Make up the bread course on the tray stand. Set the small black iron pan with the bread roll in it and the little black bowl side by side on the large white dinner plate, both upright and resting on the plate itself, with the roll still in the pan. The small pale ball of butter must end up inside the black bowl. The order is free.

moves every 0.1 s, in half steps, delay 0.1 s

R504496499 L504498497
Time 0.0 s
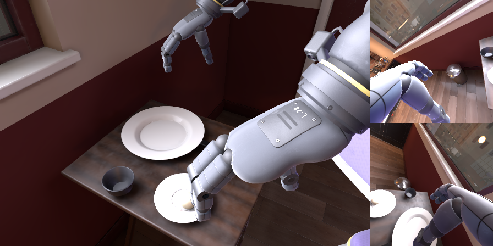C538 R504568402499600500403499476083t517489604i526592607m507592607e587522452 L517557298500600499597500524082t517511604i526408607m507408607e554514230

R504502497e500510498 L504502497e502518502
R502512498e501534494 L502514498e505550503
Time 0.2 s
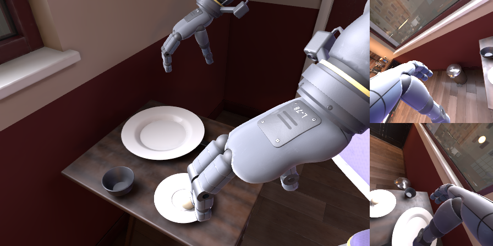C538 R504569402500600500403500476083t517489604i526592607m507592607e587522452 L517557298500600499597500524082t517511604i526408607m507408607e554514230

R502526500e503558491 L502528498e507578505
R502540500e504572489 L502540498e507594507
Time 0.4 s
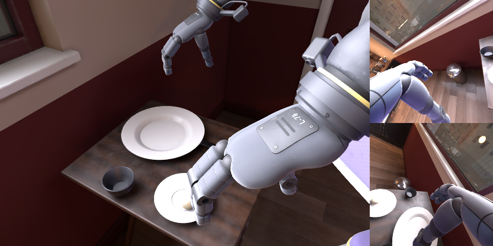C538 R504571402499600500403500476083t517489604i526592607m507592607e587526451 L517560298500600499597500524082t517511604i526408607m507408607e555519230

R502548498e504574487 L502548500e509596509
R504546497e502566490 L502548500e509588509
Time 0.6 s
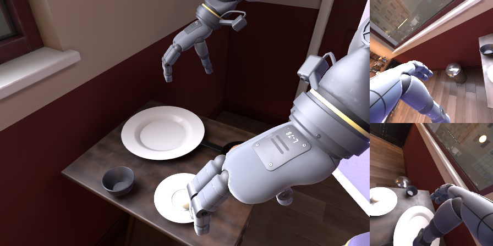C538 R504575402500600500403500476083t517489604i526592607m507592607e588534450 L517564298500600499597500524082t517511604i526408607m507408607e556530231

R504542497e501558492 L504542497e507576509
R502538498e501556492 L504540497e505570507
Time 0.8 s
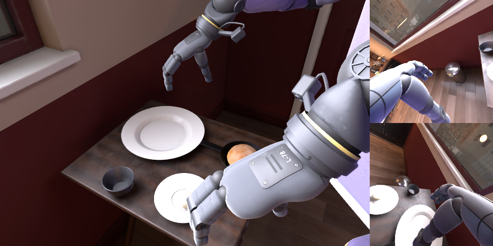C538 R504582402500600500403500477083t517489604i526592607m507592607e589542449 L517571298500600499597500524082t517511604i526408607m507408607e557540232

R502536500e499552492 L502536500e503566510
R502534500e499550494 L502534498e503564510
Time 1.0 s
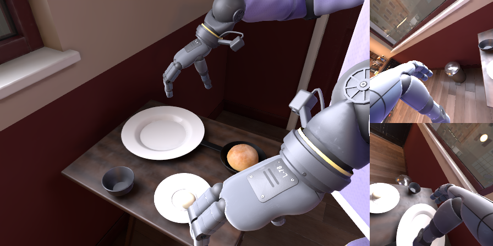C538 R504587402500600500403500476083t517489604i526592607m507592607e589548448 L517576298500600499597500524082t517511604i526408607m507408607e558548232

R504534497e499550494 L502534498e503564510
R504534497e499552492 L504536499e504568512
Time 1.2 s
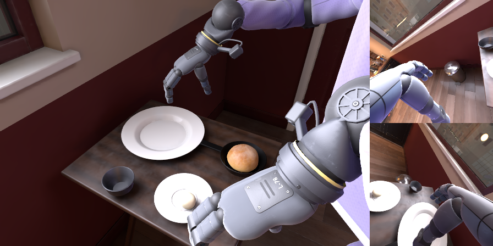C538 R504591402500600500403500477083t517489604i526592607m507592607e589554447 L517580298500600499597500524082t517511604i526408607m507408607e558555233

R502534500e501556492 L504536499e506574515
R502528500e499554492 L504530497e507574519
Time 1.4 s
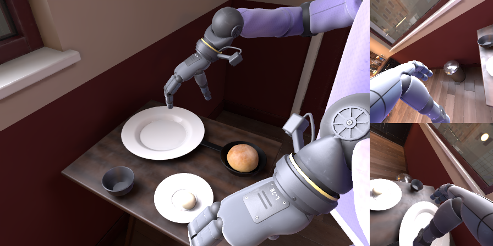C538 R504595402500600500403500477083t517489604i526592607m507592607e589560446 L517584299500600499597500524082t517511604i526408607m507408607e558562235

R504514497e497542492 L504518497e505560519
Re499524494 Le504532514
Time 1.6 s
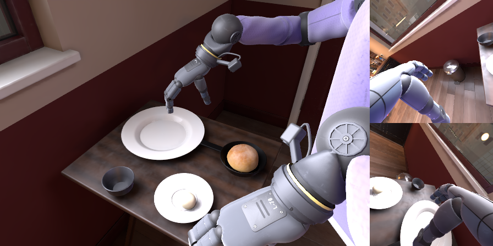C538 R504598402500600500403500477083t517489604i526592607m507592607e589566445 L517587298500600499597500524082t517511604i526408607m507408607e559571236

hold
hold
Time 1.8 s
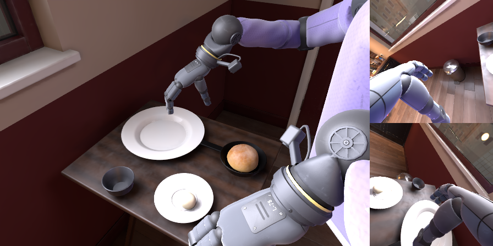C538 R504598402500600500403500477083t517489604i526592607m507592607e589569445 L517587298500600499597500524082t517511604i526408607m507408607e560575238

hold
hold
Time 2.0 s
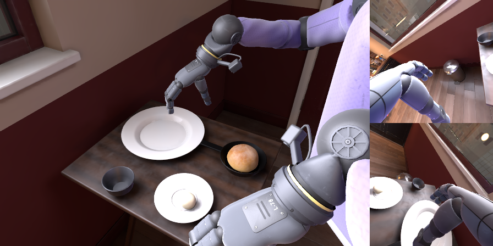C538 R504598402500600500403500477083t517489604i526592607m507592607e589569444 L518587298500600499597500524082t517511604i526408607m507408607e560575238

R511512492503500493500t500509501i500491500m500491500
R520528483504500485500t500511501i500488500m500488500
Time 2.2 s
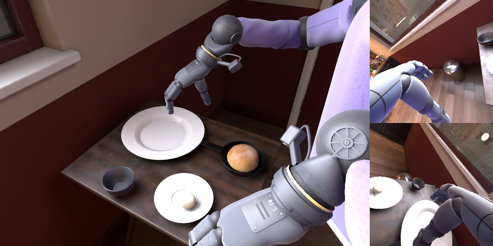C538 R504599401500600500403500477083t517489604i526592607m507592607e589569444 L517587298500600499597500524082t517511604i526408607m507408607e560575238

R528544473507500477500t500512501i500488500m500488500
R533554467508500471500t500512500i500489500m500489500
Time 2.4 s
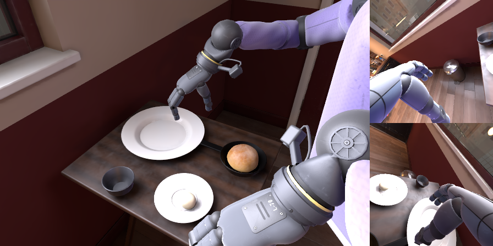C538 R507603399507600502403508477069t517498606i526583607m507583607e588568445 L518587298500600499597500524082t517511604i526408607m507408607e560575238

R537560466509500468500t500513500i500488500m500488500
R539562466509500466500t500513500i500488500m500488500
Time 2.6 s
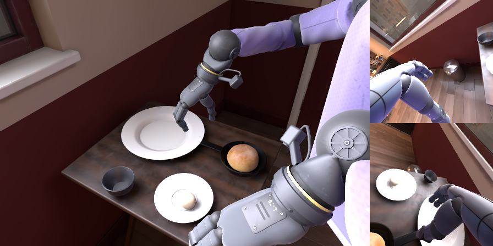C538 R510610395519598505405520477057t517504606i526577607m507577607e584567445 L517587298500600499597500524082t517511604i526408607m507408607e560575238

R537558466509500468500t500512500i500488500m500488500
R534554469508500471500t500510500i500488500m500488500
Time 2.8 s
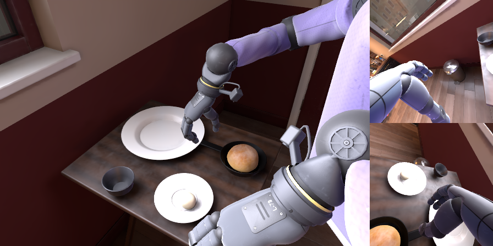C538 R514615392529595507407530477045t517510606i526571607m507571607e579568444 L517587298500600499597500524082t517511604i526408607m507408607e560575238

R526542474505500477500t500509500i500488500m500488500
R519526481504500485500t500509500i500494500m500494500
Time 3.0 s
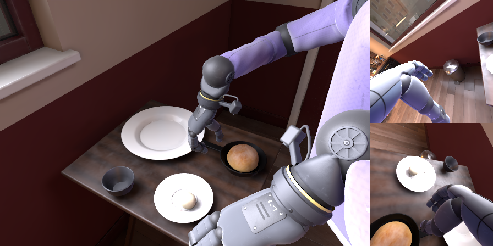C538 R518623388542590511412543478028t517518606i526562607m507562607e576571441 L517587298500600499597500524082t517511604i526408607m507408607e560575238

R513512490t500503500i500495500m500495500 L502496500
R506502497500500498500t500503500i500497500m500497500
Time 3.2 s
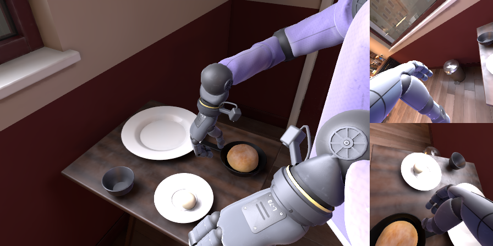C538 R520625386546588512415548479019t517523606i526557607m507557607e574574439 L517587298500600499597500524082t517511604i526408607m507408607e560575238

Rt500501499i500498499m500498499
Rt501510497i500492497m500495498
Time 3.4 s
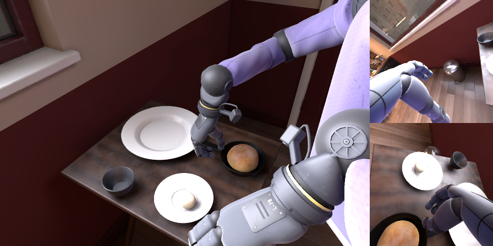C538 R520625386547588511415548479016t517523606i526555607m507555607e574575438 L517587299500600499597500524082t517511604i526408607m507408607e560575238

Rt500503499i500497499m500498499
Rt501509498i500493498m500497499
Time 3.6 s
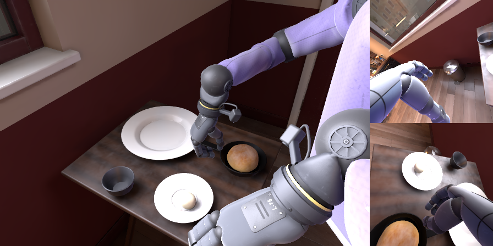C538 R520625386547588511415548479009t517528604i526552605m507552605e574575438 L517587299500600499597500524082t517511604i526408607m507408607e560575238

R504496497t501512496i500491496m500496499
R504494497t499495501i500503501m500503501
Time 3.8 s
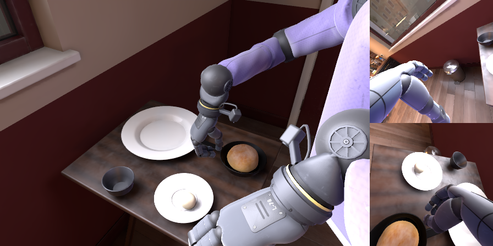C538 R520625386546588511415548479004t518531604i526551605m507551605e574575438 L517587299500600499597500524082t517511604i526408607m507408607e560575238

Rt499493503
Rt499491503
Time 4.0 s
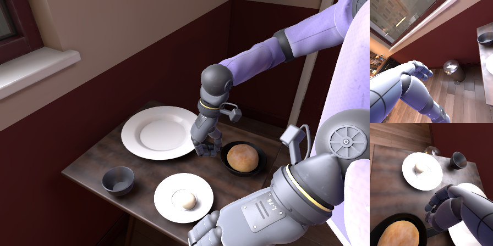C538 R520625386546588511415548479002t517532603i526550605m507550605e574575438 L517587299500600499597500524082t517511604i526408607m507408607e560575238

hold
L504498497
R508506499
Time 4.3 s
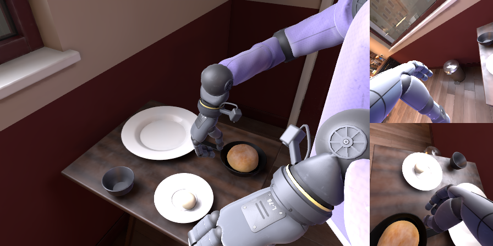C538 R520625386546588511415548479012t517527605i526554606m507554606e574574438 L517587299500600499597500524082t517511604i526408607m507408607e560575238

R516522500
R522534501
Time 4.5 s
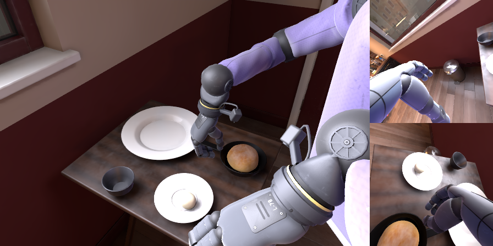C538 R521626386546588511415548479012t517526605i526554606m507554606e575575438 L517587298500600499597500524082t517511604i526408607m507408607e560575238

R523538503
R523538503
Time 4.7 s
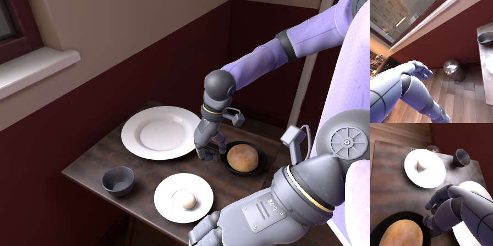C538 R523630386546588511415548479012t517526605i526554606m507554606e577575439 L517587298500600499597500524082t517511604i526408607m507408607e560575238

R520534501
R518526501
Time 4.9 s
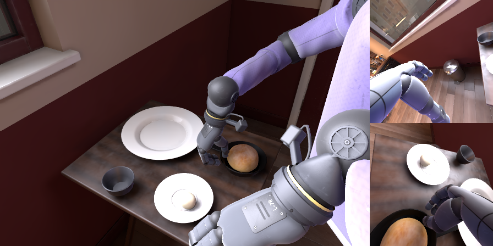C538 R525634387547588511415548479012t517526605i526554606m507554606e579576438 L517587298500600499597500524082t517511604i526408607m507408607e560575238

R514520502
R509512503
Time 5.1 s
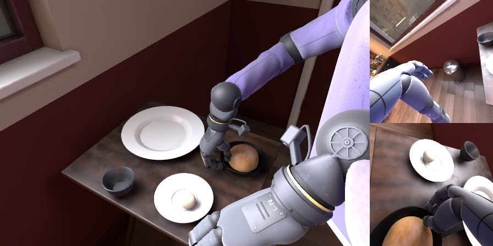C538 R527638387547588511415548479012t517526605i526554606m507554606e581577438 L517587298500600499597500524082t517511604i526408607m507408607e560575238

R506504501
hold
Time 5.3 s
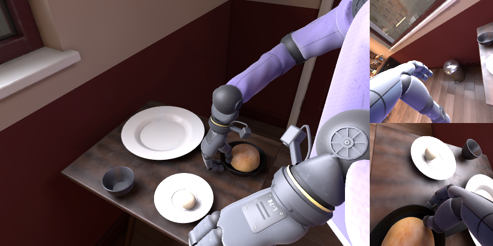C538 R528639387546588511415548479012t517526605i526554606m507554606e581577438 L517587298500600499597500524082t517511604i526408607m507408607e560575238

hold
Rt500504500i500496500m500496500
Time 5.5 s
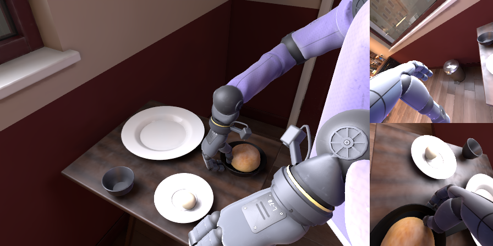C538 R528640387546588511415548479012t517526605i526554606m507554606e582577438 L517587298500600499597500524082t517511604i526408607m507408607e560575238

hold
Rt500504500i500496500m500496500
Rt500504500m500496500
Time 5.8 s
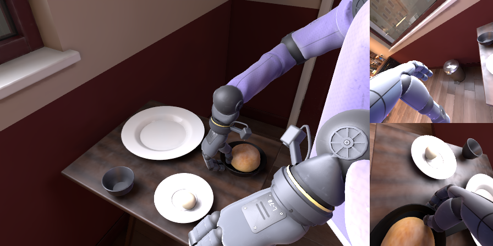C538 R528640387547588511415548479007t517529605i526552606m507552606e582577438 L517587298500600499597500524082t517511604i526408607m507408607e560575238

Rt500504500i500501500m500495500
Rt500504500
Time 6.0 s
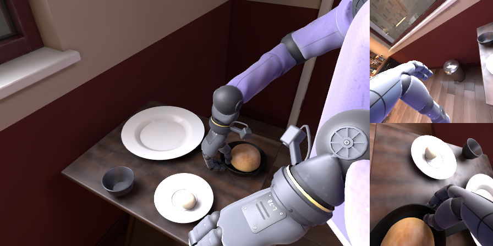C538 R528640387546588511415548479004t517531605i526551606m507551606e582577438 L517587298500600499597500524082t517511604i526408607m507408607e560575238

Rt500504500m500495500
Rt500499500
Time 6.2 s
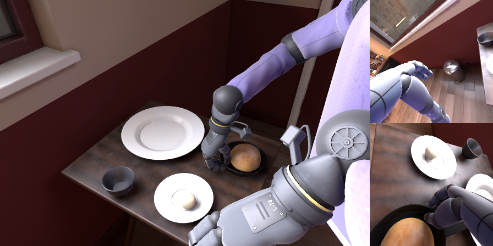C538 R528640387546588511415548479002t517533606i526550607m507550607e582577438 L517587298500600499597500524082t517511604i526408607m507408607e560575238

hold
Rt500502499i500499499m500499499
Rt501512496i500492496m500495498
Rt502521491i500486493m500492496
Rt503526487i500482490m500490495
Rt503525488
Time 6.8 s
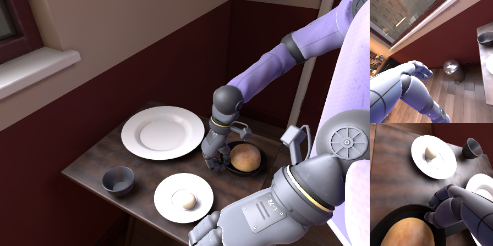C538 R528640387546588511415548479000t517535605i526549606m507549606e582577438 L517587298500600499597500524082t517511604i526408607m507408607e560575238

hold
Ri500483491
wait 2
R498480498503500491500
R494462499504500483500
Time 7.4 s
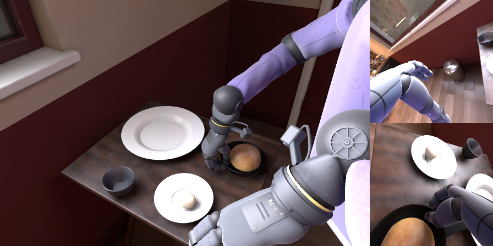C538 R528640387546588511415548479000t517535605i526549606m507549606e582577438 L517587298500600499597500524082t517511604i526408607m507408607e560575238

R488444500507502477500
R483432505508506472500
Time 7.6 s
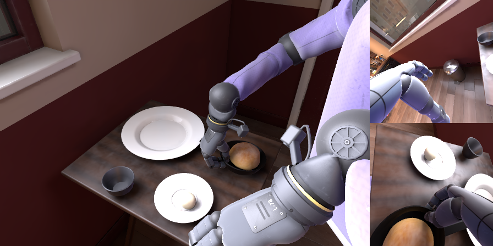C538 R527636387552585512418553480000t517535605i526549606m507549606e578577438 L517587298500600499597500524082t517511604i526408607m507408607e560575238

R470440519507516477500
R458458531504526483500
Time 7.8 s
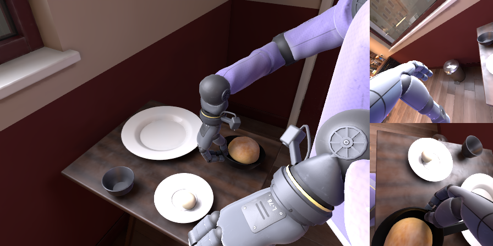C538 R525629388560579513423562483000t517535605i526549606m507549606e573576437 L517587298500600499597500524082t517511604i526408607m507408607e560575238

R455476539500532490500
R454490543499536496500
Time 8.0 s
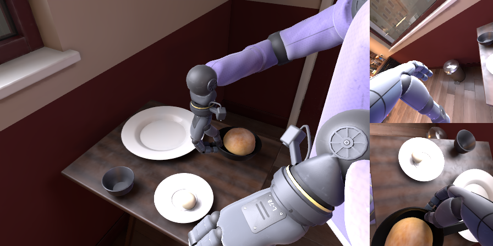C538 R521625391566574508426567491000t517534605i526549606m507549606e569575436 L517587298500600499597500524082t517511604i526408607m507408607e560575238

R454494543502536500500
R454494543502536500500
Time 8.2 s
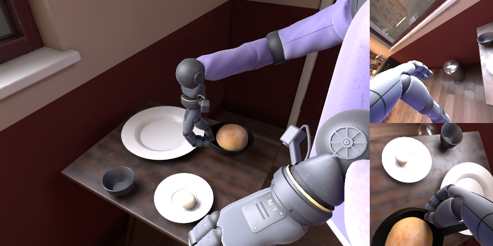C538 R516624396568573498427568501000t517534605i526549606m507549606e568575436 L517587298500600499597500524082t517511604i526408607m507408607e560575238

R456494543502534500500
R456496545500534500500
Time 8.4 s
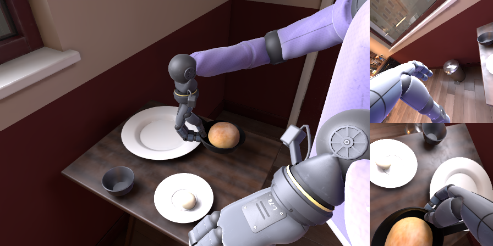C538 R510624401567573489428568511000t517534605i526549606m507549606e566575435 L517587298500600499597500524082t517511604i526408607m507408607e560575238

R456496545500534500500
R456494543502536500500
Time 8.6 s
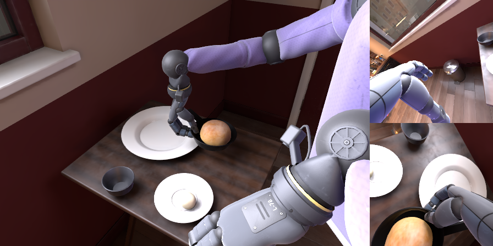C538 R505624406565573481430568521000t517534605i526549606m507549606e565574435 L517587298500600499597500524082t517511604i526408607m507408607e560575238

R456494543502536500500
R456494545500536500500
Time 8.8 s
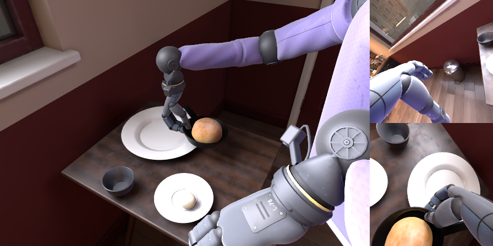C538 R500624410562573472433568530000t517534605i526549606m507549606e563574434 L517587298500600499597500524082t517511604i526408607m507408607e560575238

R456494543500534500500
R458494543500534500500
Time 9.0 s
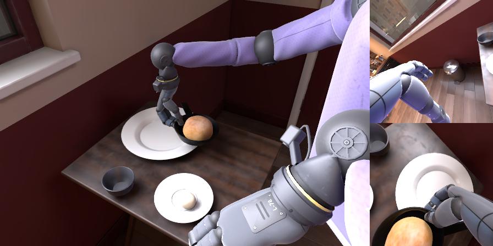C538 R495625415557573464438568539000t517534605i526549606m507549606e560574433 L517587298500600499597500524082t517511604i526408607m507408607e560575238

R460494543500534500500
R463492538500530500500
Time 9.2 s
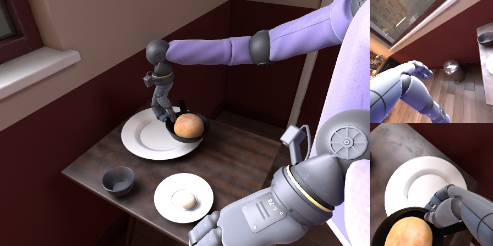C538 R491625419554573458442568545000t517534605i526549606m507549606e556573431 L517587298500600499597500524082t517511604i526408607m507408607e560575238

R472494529502524500500
R483494519502516500500
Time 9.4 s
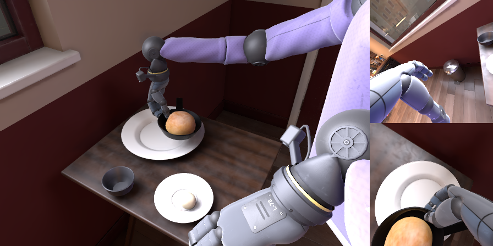C538 R485625424546573450450568553000t517534605i526549606m507549606e553572429 L517587298500600499597500524082t517511604i526408607m507408607e560575238

R493494509500508500500
hold
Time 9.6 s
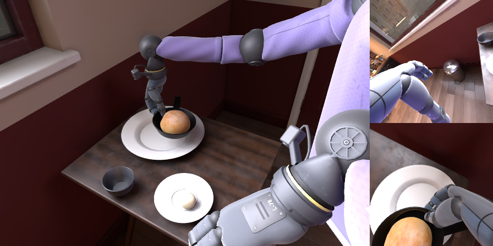C538 R483625427543574448453568557000t517534605i526549606m507549606e551571428 L517587298500600499597500524082t517511604i526408607m507408607e560575238

hold
Rt504526487i500484492
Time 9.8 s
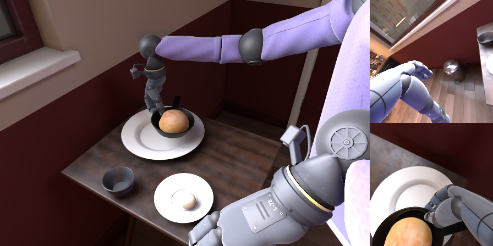C538 R482625427542574447454568558000t517534605i526549606m507549606e550571428 L517587298500600499597500524082t517511604i526408607m507408607e560575238

hold
R504492499498500498500
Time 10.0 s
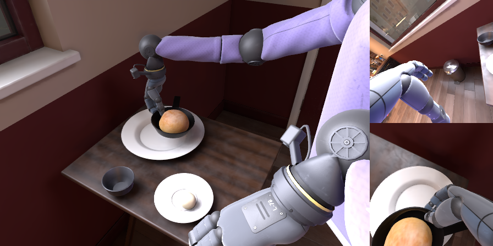C538 R482625427542574447454568558000t517535605i526549606m507549606e551571428 L517587298500600499597500524082t517511604i526408607m507408607e560575238

R506492497
hold
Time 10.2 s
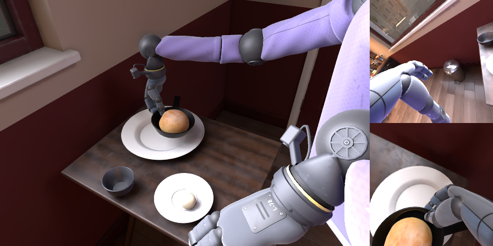C538 R482625427543573447454568557000t517535605i526549606m507549606e550571428 L517587298500600499597500524082t517511604i526408607m507408607e560575238

hold
hold
